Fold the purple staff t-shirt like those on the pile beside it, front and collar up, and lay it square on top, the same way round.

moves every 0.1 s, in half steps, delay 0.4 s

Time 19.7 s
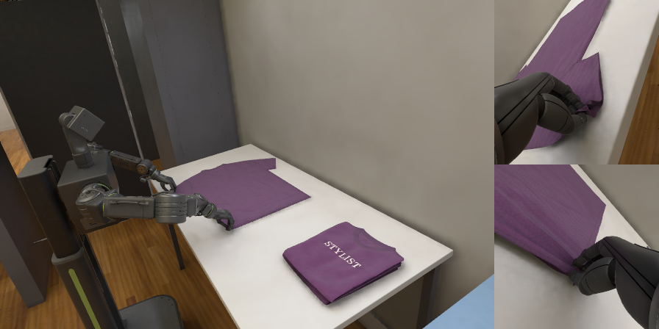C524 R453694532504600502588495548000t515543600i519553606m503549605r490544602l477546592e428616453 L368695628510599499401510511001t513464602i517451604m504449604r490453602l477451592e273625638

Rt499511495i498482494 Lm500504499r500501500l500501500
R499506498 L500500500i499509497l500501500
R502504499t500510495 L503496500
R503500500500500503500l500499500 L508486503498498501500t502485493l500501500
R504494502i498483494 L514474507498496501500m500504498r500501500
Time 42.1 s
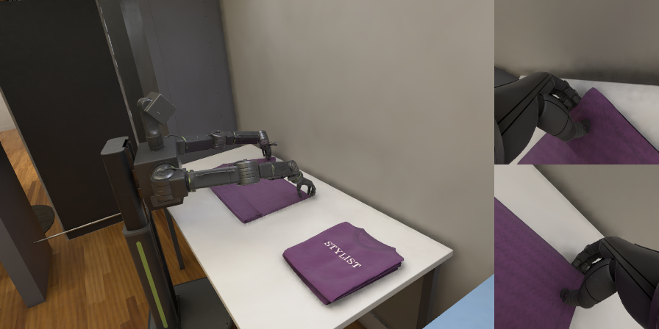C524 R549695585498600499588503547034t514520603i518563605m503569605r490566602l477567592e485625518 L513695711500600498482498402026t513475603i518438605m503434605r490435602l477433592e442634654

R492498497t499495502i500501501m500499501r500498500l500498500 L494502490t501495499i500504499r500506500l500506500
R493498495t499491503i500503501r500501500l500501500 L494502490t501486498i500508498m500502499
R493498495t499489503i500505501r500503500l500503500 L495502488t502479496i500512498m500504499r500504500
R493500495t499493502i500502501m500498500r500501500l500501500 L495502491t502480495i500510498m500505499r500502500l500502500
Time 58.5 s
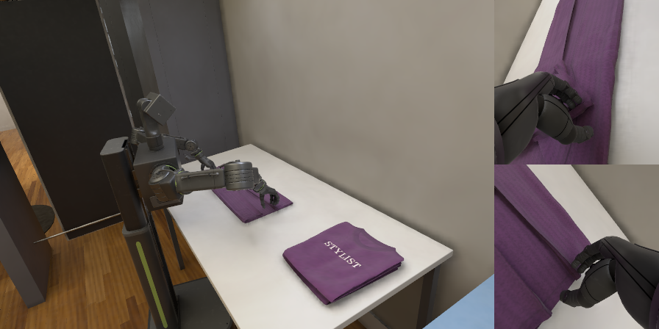C524 R502686558497600497573504568038t512514605i518564605m504565605r489565602l476567592e481607476 L419688657488599504406488533038t512486604i518435605m504435605r489435602l477433592e333618661

R488452505502478499500t501494500i500506500m500506500r500506500l501504500e490474498 L499448517499518496500t500506500i500495500m500495500r500494500l500495500e497512497
R491456505503482500500 L499450517497514497500i500496500r500496500
R493466504503486500500 L499462514499512498500
R494474502503490500500l500502500 L501472510r500499500
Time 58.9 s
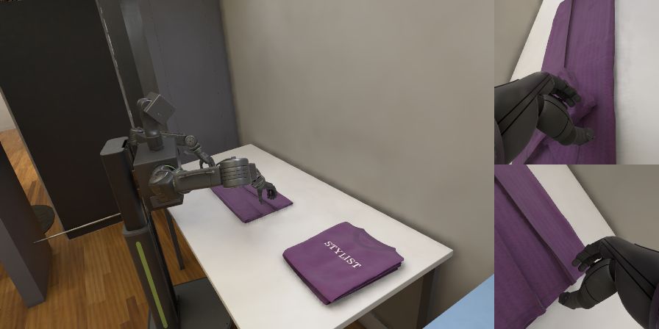C524 R500678559499600499562502578046t512510605i518569605m503569605r489569602l477572592e478600473 L419680658490599505411489544047t512490604i518431605m504431605r489431602l477428592e331618660

R497484500 L501484504
hold
L499496498
R499498498
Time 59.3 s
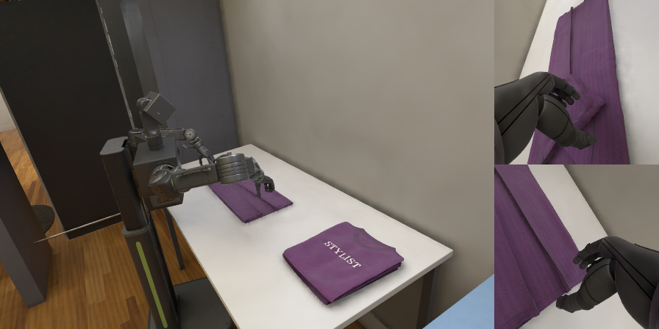C524 R499672560499600500554501584055t513506605i518573605m503573605r489574602l477574592e477598472 L419673661492600504414491550055t512495604i518427605m504427605r489427602l477424591e331619660

hold
hold
L507498499499504498500t501497500i500501500m500501500r500503500l500503500
L517500501499506498500t501490500i500505500m500502500
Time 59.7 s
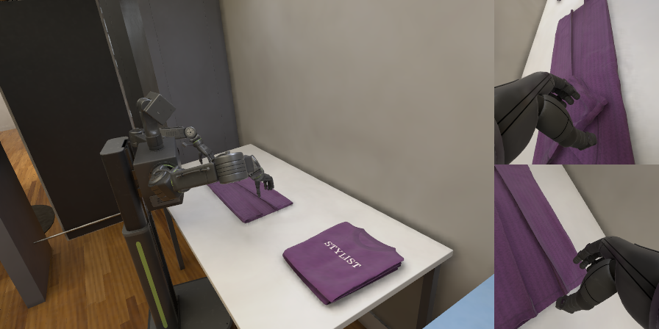C524 R498670560499600500552500585056t513505605i518574605m503574605r489574602l478574592e477597471 L419671662492600505415491551056t512495604i518427605m504427605r489426602l477424591e332619660

R499500498 L535502504497512497500t500497500i500501500m500501500
L551506506499516496500t500490500i500506500m500504500
L560512508498522494500t500503500i500499500m500501500
L565516507498524494500i500499500
L562522507496526495500
L558528505496526495500
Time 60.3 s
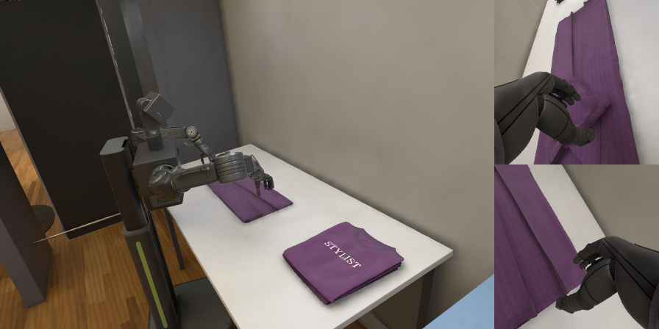C524 R498670560499600500552500585056t513505605i518574605m503574605r489574602l478574592e477597472 L422671662493600504417492555048t513489604i518430605m504428605r489429602l477427592e336619664

L552532505495526494500
L549536505496526493500
L544538504498524494500
L537542502499524496500
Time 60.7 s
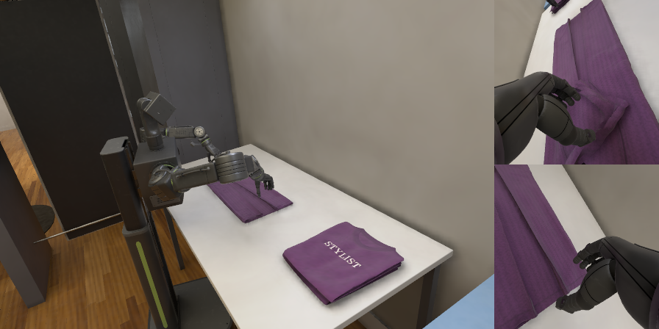C524 R498670560499600500552500585056t513505605i518574605m503574605r489574602l478574592e477597472 L432674664496600503424495564049t513491604i518430605m504429605r489429602l477427591e345620670

L530548500500522497500
L524552500500518497500
L516546500502514499500
L510534499500510500500t500503500i500498500m500498500r500497500l500497500
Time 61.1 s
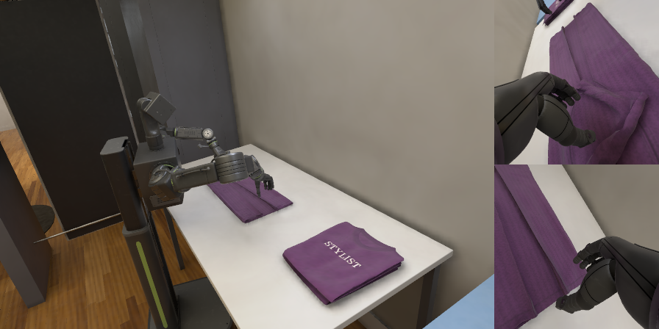C524 R498670560499600500552500585056t513505605i518574605m503574605r489574602l478574592e477597472 L440680665499600500434499575050t513492604i518429605m504429605r489429602l477427591e356621675

L502520496
L495508494i500498500m500498500
L486502491t500503500i500496500m500496500r500497500l500498499
L481498487t500502500i500497500m500497500r500498500l500499500
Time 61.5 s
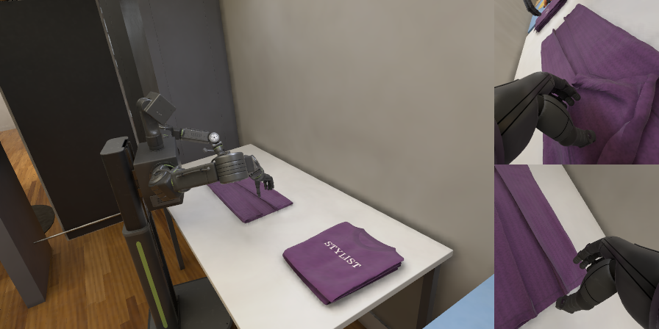C524 R499670560499600500552500585056t513505605i518574605m503574605r489574602l478574592e477597472 L445689665500600500443500582050t513492604i518429605m504429605r489429602l477427591e365622679

L474498483t500505500i500495500m500495500r500495500l500496499
L470498481t500503500i500498500m500498500r500498500l500498499
L466498479t500506500i500495500m500495500r500495500l500496498e465502488
L464498481t500503500i500498500m500498500r500498500l500497499e465504488
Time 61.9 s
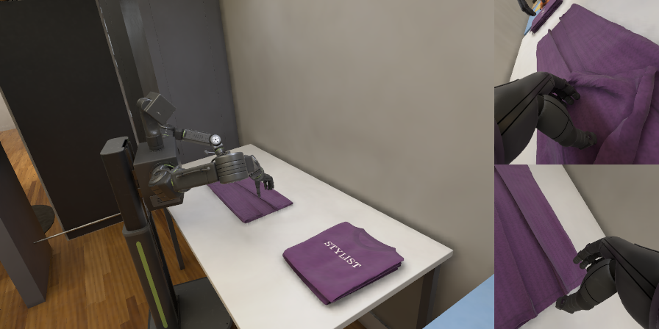C524 R498670560499600500552500585056t513505605i518574605m503574605r489574602l478574592e477597472 L445691665500600500445500583056t513495604i518427605m503427605r489426602l477424591e365622679

L464498481t500506500i500494500m500494500r500494500l500494497
L466500479t500502500i500497500m500497500r500497500
L465500478t500506500i500494500m500493500r500494500l499494497
L465500478t500503500i500498500m500497500r500497500l499496498
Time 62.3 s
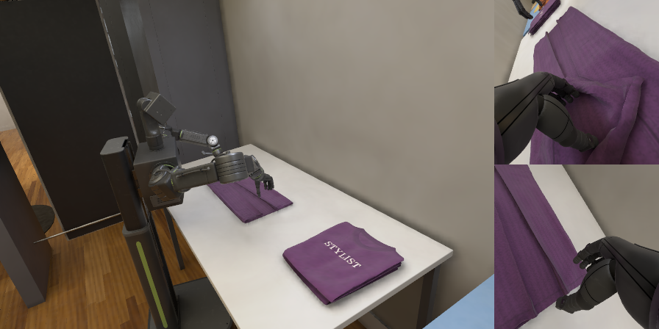C524 R498670560499600500552500585056t513505605i518574605m503574605r489574602l478574592e477597472 L441691662500600500445500583065t512500604i518422606m503422605r489422602l477423591e361621677

L463498479t500505499i500495499m500494500r500494500l499494497
L465498478
L465498478
L465500478l500498499
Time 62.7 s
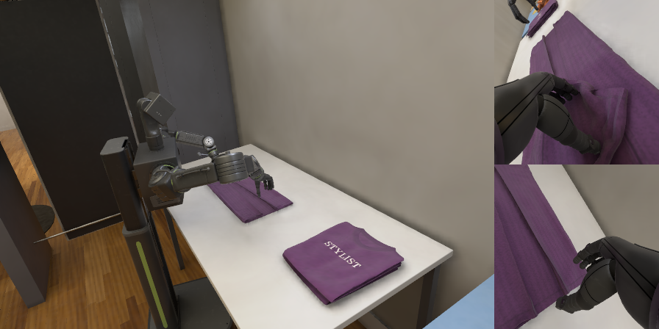C524 R498670560499600500552500585056t513505605i518574605m503574605r489574602l478574592e477597472 L435691659500600500445500583076t512505604i518416605m503416605r489416602l477419589e355622675

L466500479
L467500481
L473498484
L478496487
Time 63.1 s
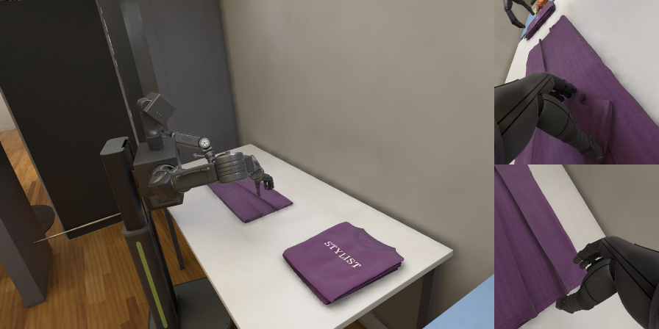C524 R498670560499600500552500585056t513505605i518574605m503574605r489574602l478574592e477597472 L429691655500600500445500583081t512510603i518411604m503411605r489410602l476413586e349621672

L483482493
L486468496
L489452502
L491442508t500498501i500503501m500503500r500503500l500502501e480504486
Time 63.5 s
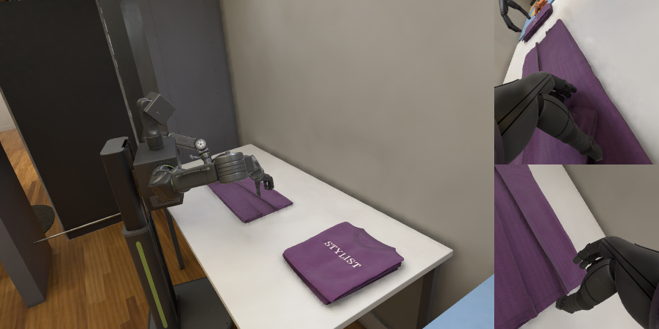C524 R498670560499600500552500585056t513505605i518574605m503574605r489574602l478574592e477597472 L424691653500600500445500583081t512510603i518411604m503411605r489410602l476412586e344620670

L498438515t500497501i499502501m500501500r500504500
L503438521t500491502i499505501m500503500r500506500l500504502
L511442528t500496501i500505501m500504500r500503500l500501501
L518446532t500496500i500503500m500505500r500504500l500503502
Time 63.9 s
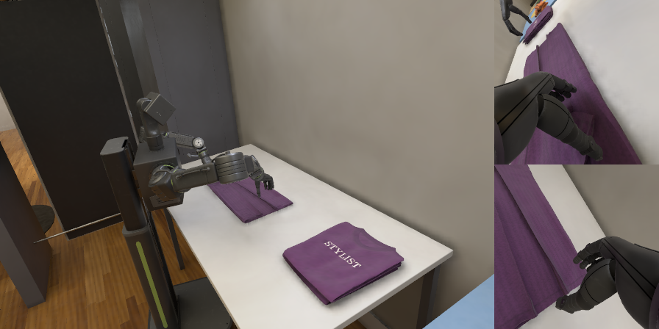C524 R498670560499600500552500585056t513505605i518574605m503574605r489574602l478574592e477597472 L422687652500600500445500583081t512510603i518411604m503411605r489410602l476412586e342619668

L518456529t500498499i500499499m500505500r500504500
L515468524t500497499i500497498m500505500r500504500l500503501
L510480515i500496498m500504500r500503500l500503501
Lt500499500l500502501
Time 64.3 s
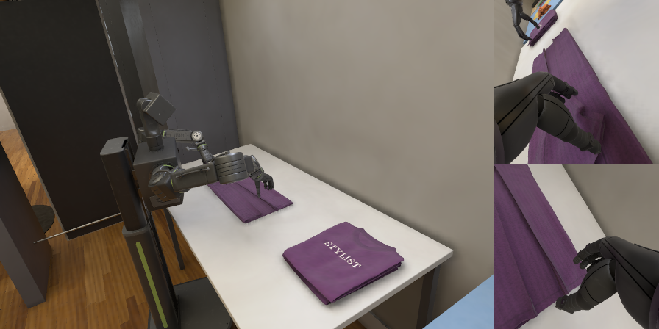C524 R498670560499600500552500585056t513505605i518574605m503574605r489574602l478574592e477597472 L422677656500600500445500583074t513503605i517419607m503414605r489416602l476416588e340620667

Lt500494501i500495499
L499498498t500500501i500494498
Lt500501500i500497499
hold
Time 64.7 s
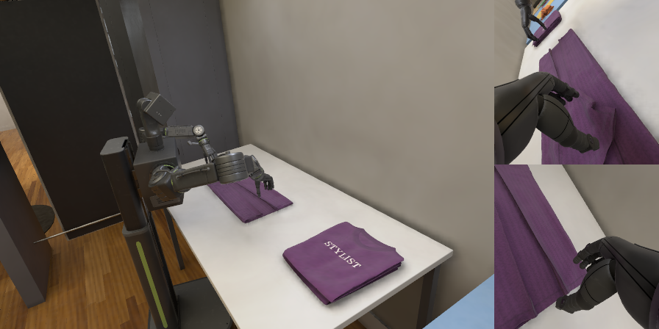C524 R498670560499600500552500585056t513505605i518574605m503574605r489574602l478574592e477597472 L425671660500600500445500583067t513500604i517421607m503420605r489420602l477419589e342620668

R496500495 L502498496t500498500i501505499m500505500r500505500l500504502
R493500492500498500500 L509498489t500496500i501504499
R487500488502496499500 L524498479502498499500i500504498
R479502482502492499500 L543496465502496499500t500499500i500495499m500501500
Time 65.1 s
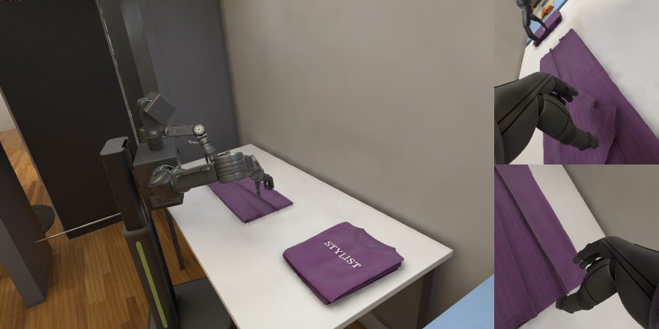C524 R498670560499600500552500585056t513505605i518574605m503574605r489574602l478574592e477597472 L425671661500600500445500583067t513499605i517419606m503421605r489421602l477420590e343620669

R469506474503490497500 L563494450500492500500t500492500i500499500m500503500
R462508469503488497500 L581492437500490500500t500499500i500502500m500501500
R458512465504486499500 L593492427500490500500t500497500i500503500m500501500
R454516463504482499500e479530452 L600492420499490498500t501489499i500507500m500503499
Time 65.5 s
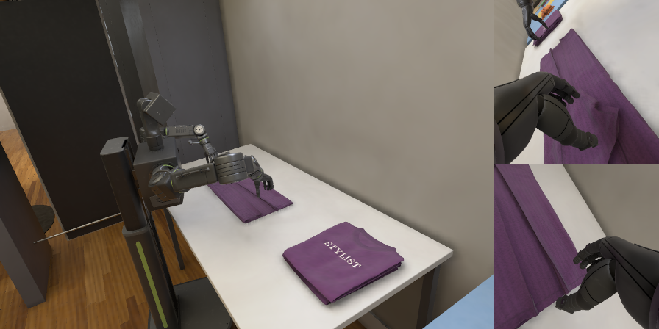C524 R498670560500600500552500586056t513505605i518574605m503574605r489574602l478574592e476597471 L427671660500600500445500583059t513496605i518424606m503426605r489425602l477424591e344620669

R453522462504482499500e477538443 L603492415499488498500t500502500i500502500m500499500
R454524463504480499500 L606492412500488497500
R458526465504482499500 L605494410500488497500
R461528468504480499500 L605494410500488497500
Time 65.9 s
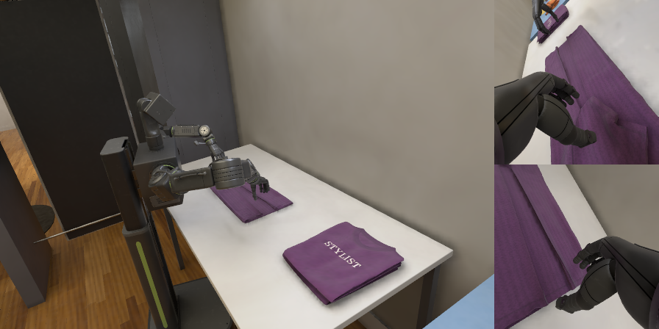C524 R492671556501600502546498589056t513505605i518574605m503574605r489574602l478574592e474599465 L439670651500600500441500581055t513493605i518424606m504427605r489426602l476424591e354619675

R464530471504482499500 L603496412499488498500
R468532475504482499500 L602496413499486498500e636504497
R472534477504482499500 L599496410499488498500e635500487
R476536481504480499500 L598496411500488497500e636494476
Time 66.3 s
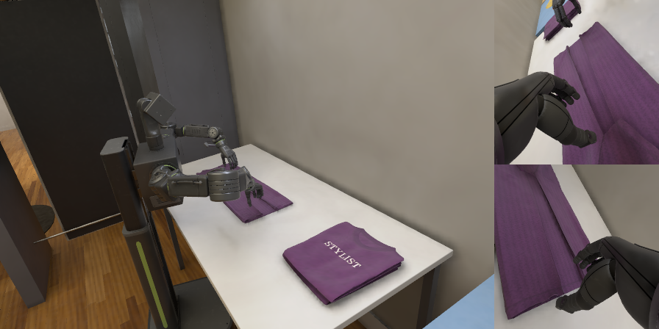C524 R485675550502600505537495593056t513505605i518574605m503574605r489574602l478574592e470604457 L456669638500600500436500577055t513494605i518427606m503427605r489426602l476424591e373620680

R480536483504482499500 L596496410502488499500e630500469
R484534488504484499500 L596496413502486499500e629498459
R486534491504488499500 L595498411500486497500e622498448
R488536495 L593498412500488497500
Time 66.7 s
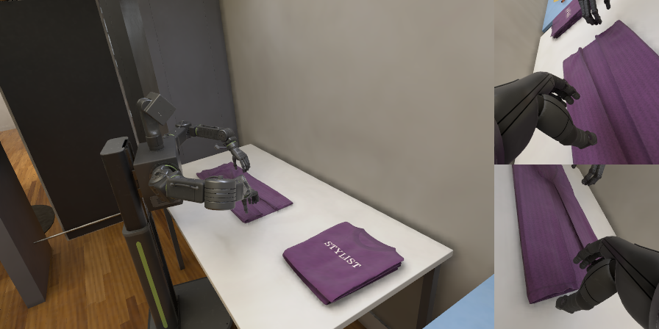C524 R480680546502600507527493596056t513505605i518574605m503574605r489574602l478574592e467608452 L473669624500600500431500572056t512495605i518427606m503426605r489426602l476424591e395622681

R490534495 L592502411502488499500
R492534497 L592506408503488500500
R495530497 L593516405501486502500
R496526498 L593526403501486502500
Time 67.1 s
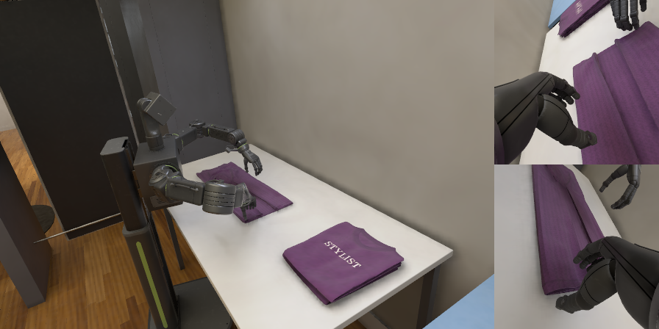C524 R477687543502599510517490598056t513505605i518574605m503574605r489574602l478574592e466611450 L490668608500600500425500566056t512495605i518426606m503426605r489426602l476424591e421621672

R497520500 L588538404501488502500e597516396
R497514500 L584546410504488502500
R497508500 L573550420504490502500
L564554433503490500500
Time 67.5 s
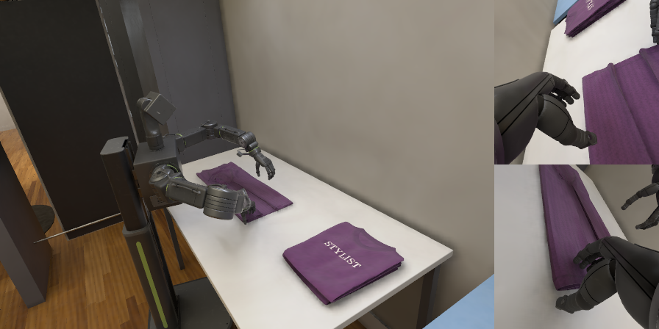C524 R477692543502599510516489598056t513505605i518574605m503574605r489574602l478574592e467615450 L504669595499600501422498562056t512495605i518426606m503426605r489426602l476424591e434621663

L550556448503490500500
L539554463503492500500
L527552476503494500500
L519550486
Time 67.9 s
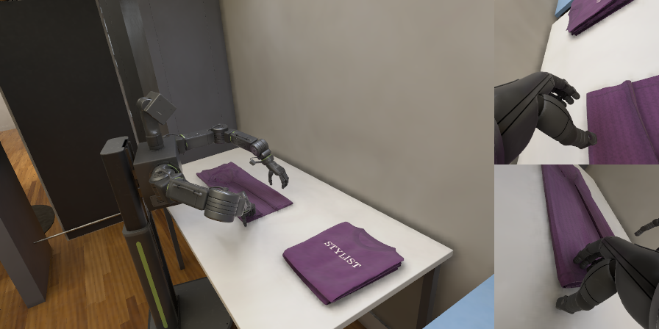C524 R476694543502599510516490598056t512505605i518574605m503574605r489574602l478574592e467616451 L518676580496600502418496557056t512495605i518426606m503426605r489426602l476424591e449624647

Rt501499500 L512548492
L506544495
L503536497
L502526499
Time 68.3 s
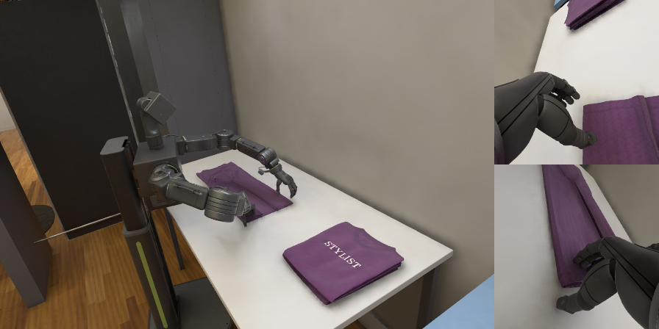C524 R476694543502600510516490598056t512505605i518574605m503574605r489574602l478574592e467616451 L525685572495600503415494553056t512495605i518426606m503426605r489426602l476424591e455629635

L500516500
hold
R498506501t500502500i500499500m500499500r500495500l499497500 Lt500501500r500503500l500503500
R500506503t501509500i500495500m500497500r500494500l499496500 L495502504t500495500i500502500m500502500r500506500l500506500
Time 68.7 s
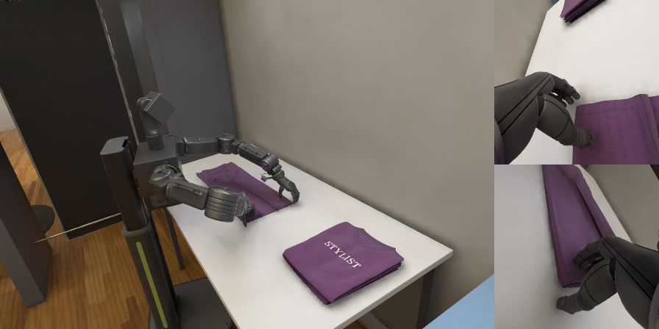C524 R476694543502600510516490598056t512505605i518574605m503574605r489574602l478574592e467616451 L527693571495600504415494552056t512495605i518426606m503426605r489426602l476424591e455634632

Rt501515499i499492500m500496499l499497499 Lt501489500i500505500m500503500e500496503
R500506506t502523497i499489499m500494499r500497500 L493502504t501481498i500509499m500505499l500502500
R501506507t502519498m500494499r500497500l500498498 L491502505i500509499m500506499r500503500l500502500
R499506508t500496501i500502500m500498501r500500499l500501499 L491502505t501481496i500513499m500509499r500506500l500506500
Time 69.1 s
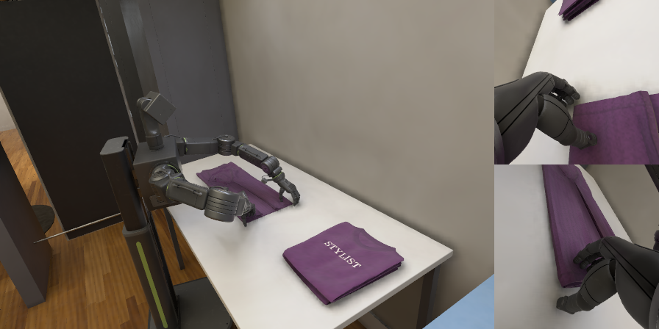C524 R476694543502600510516490598056t512505604i518574605m503574605r489573602l477573592e467616451 L527694571496600504415494553056t512495605i518426606m503426605r489426602l477425592e455634631

R500502506t499493502i501501501m500501501r500498500l500499500 L492500507t501485497i500511499m500510500r500508500l500508500
R500502506t499488502i501503501m500499501r500499500 L494500505t501492499i500507500r500508500l500508500
Rt499490501i501499500m500495500r500497500l500498500 L493500504t500499500i500501500
R500504506t499489501i500498500m500494500r500498500l500498500 L493500504t499506501i500497500m500499500r500500499l501500500
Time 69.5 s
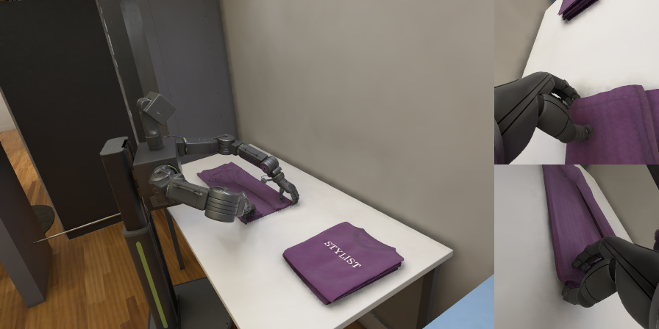C524 R476695543502599510516490598030t513523603i517563605m503568604r489567602l477568592e468617451 L526694571495600504415494552037t513482604i518434605m504431604r489432602l477430592e455634632

Rt499496501i500497500r500497500l500497500 L493500504t499510502i500495501m500498501r500498500l500497500
R498506504t499503500m500500499r500495500l500495500 L493500504t499511502m500498501r500497500
R498506504t500510498i500495499m500499499r500495500l500495500 L493502504t499508502i500499501m500501501r500500501l499500500
R500506506t501517496i499492498m500497499r500496500l500496500 L491502505i500501500r500501500l500501500
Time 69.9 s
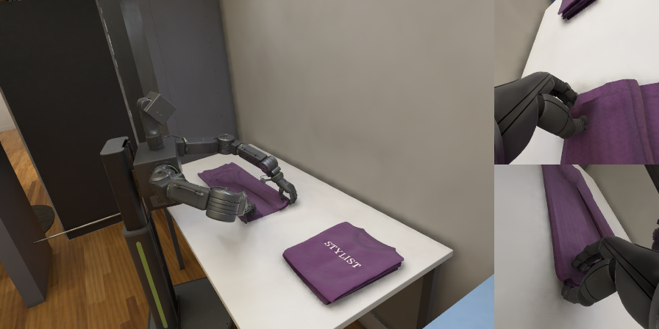C524 R477694545502599511516489598033t513520604i518565606m503566605r489565602l477567592e468617452 L526695572495600504415494552016t514471602i518444604m504441604r489441602l477439592e455634633

R501506507 Lt500500501m500501500r500505500l500505500
R501504507t501514496i500491498m500495499r500498500l500498500 L492502507t501491499i500505499m500502499r500506500l501506500
Rt501510497i500492499m500496500r500497500l500497500 L491502505t502484496i500509498m500504498
R500502506m500496500l500497500 L491502505t502480493i500511497m500506498r500503500l500503500
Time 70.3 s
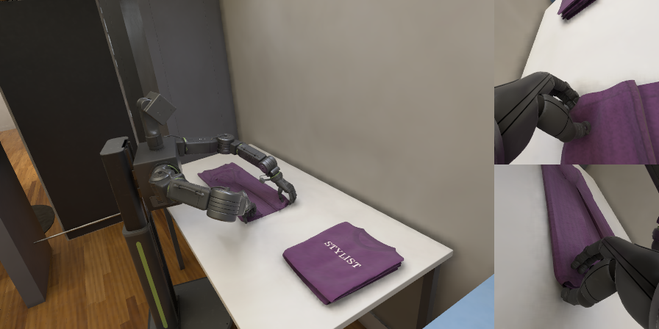C524 R477694545502599510516490598026t513522603i518560605m503562604r489560602l477561592e469618453 L525694572496600504415494552029t512481604i518439606m504440606r489439603l476437592e454634635

R500502506t501505499i500494499m500497500r500497500l500496500 L491502505m500505499r500502500l500503500
Rt501505499i500493499m500497500r500497500l500496500 Lt501491497i500506499m500504500r500503500l500503500
R498504504t501506498m500497500r500497500 L493500504m500503500
Rt501507498i499493499m500497500r500497500l500497500 Lt501492498i499507499r500503500l500502500
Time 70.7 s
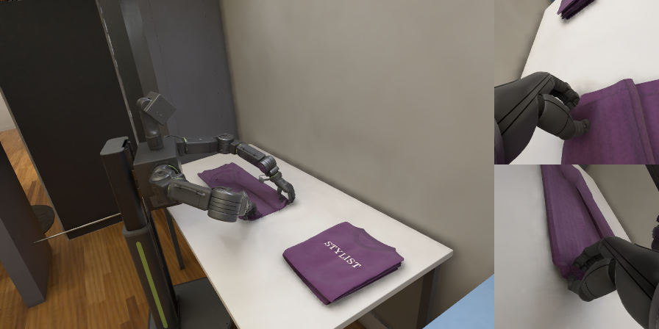C524 R477695546502599511516489598006t514537600i518554604m503557603r490557602l477559592e469618453 L524694573495600504415494552018t513474603i518444604m504442605r489445602l477443592e454633636

Rt500506498m500497500r500497500 Li499508498m500504499r500503500l500503500
R498504501t500504499i500495499r500497500l500497500 Lt500494498i499507498
Rt500501500i500496499 Lt500497500i500505499m500502500r500503500l500503500
Rt500498501i500498499m500499500r500498500 Lt500500501i500504499
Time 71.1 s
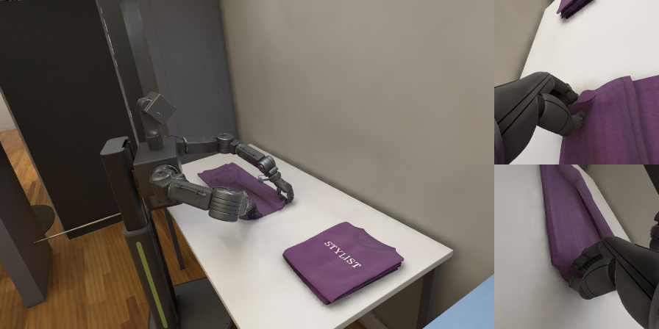C524 R477695547502599511516489598002t514538600i518552604m504554604r490553602l476554592e470618454 L523695574495600504415494552004t514464601i518448604m504447604r489448603l477446592e453634637

Rt500497502i500499500m500500501 Lt500502501i500503499m500501500
Rt500496502i500500501 Lt499503501i500503500m500501500l500501500
Rt500496502i500501501m500501501l501499500 Lt499504501i500502500r500501500
Ri500501500r500499500l501498500 Li500501500
Rm500500501r500498500 Lt499504501l500501500
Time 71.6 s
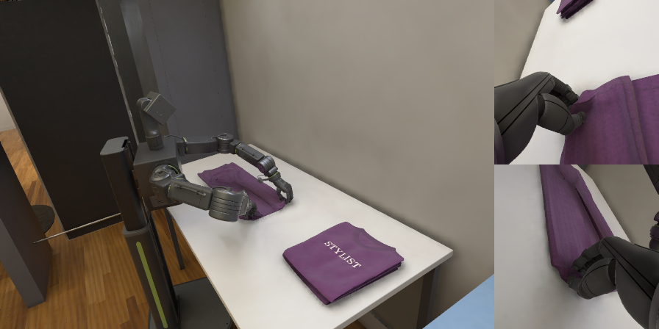C524 R477695547502599511516489598004t513535602i517550604m503553604r490549602l476551592e470619454 L522695574495600504415494552004t514465602i517448605m503448605r489452603l477450592e453634637

Rl500499500
Rt500498500 Lt500502501
Rt500504499i500497500m500498500 Lt500496500i500504499m500502500
Rt501511496i500493499m500497499 Lt501489496i500508497m500503499
Rt502515493i500491497m500496498 Lt502485494i500510496m500505498
Rt502515494i499491497m500496499r500499500l500499500 Lt502485494i499510497m500505498r500501500l500501500
Rm500496499
hold
Rt502514494i500490497m500496499r500499500l500499500 Li500511496m500505498r500501500l500501500
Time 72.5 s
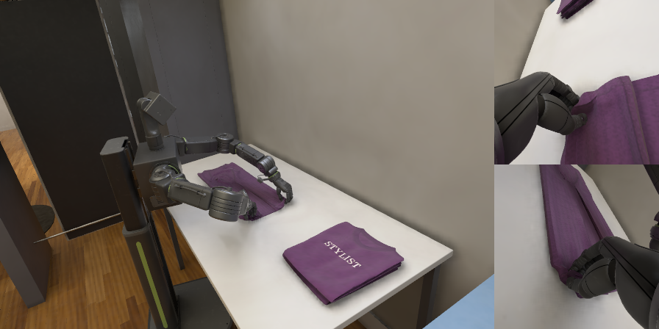C524 R477694547502599511516489598002t513535603i518550605m503551605r490547602l477549592e470619454 L522694574495600504415494552004t513466603i518450605m503449605r489453603l477452592e453633637

Lt502485494
Ri500489496m501495498 Lr500501500
Rt502515493r500499500l500499500 Li499512496
R496502501 L498498501m501506498r500501499l500501500
R495498504 L497494505
R492488509 L495484510r500501500
R489476515497498500500 L492474515499502498500t501484493
R486462520 L486462520499504498500i500513495r500501500
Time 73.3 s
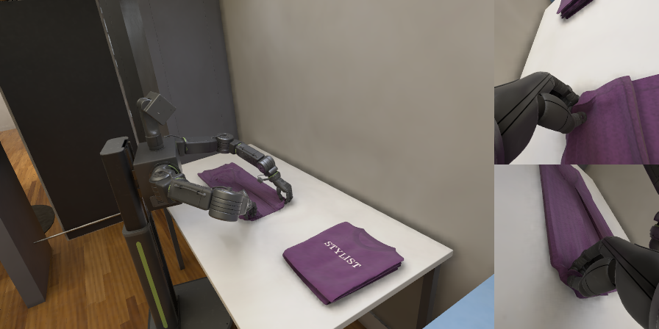C524 R477694547502599511516489598000t513537603i518550605m504550604r489546602l477547592e470618454 L522694574495600504415494552002t514465603i518449605m503450605r489455603l477453592e453633637

R483452526497496500500 L483452526
R480444531497496500500 L480442531500506500500m500506498e485468534
R476436537497496500500 L479436534499506498500t501484493e480462541
R476430540497496500500e517446538 L476430540499508498500l500501500
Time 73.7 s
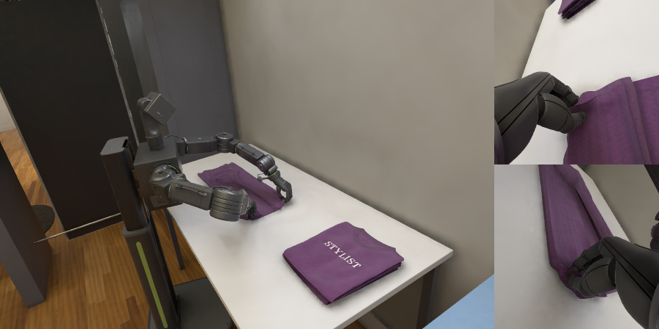C524 R477693548502599511516489598000t513537603i518550605m504549604r489545602l477546592e470618454 L522693575495600504415494553002t513465603i517449606m504451605r489456602l477454592e453633638

R473426545497494500500 L473426542499508498500
R472422546497494500500 L472420544498510501500
R469422549496494501500 L472420546498510501500
R469422549496494501500 L471420549499510498500
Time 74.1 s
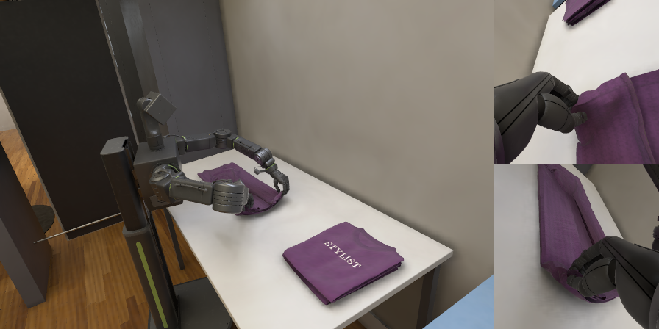C524 R474685553502600509514491599000t513537603i518550605m504549604r489545602l477546592e472613458 L520684579496600503417495555002t514465603i518450606m503451605r489456602l477454592e450628644

R470422550496494501500 L470422548499510498500
R470424550497494500500 L469424549499510498500
R470426550497494500500 L469428549499510498500
R469430549497494500500e498442552 L471430549499510498500
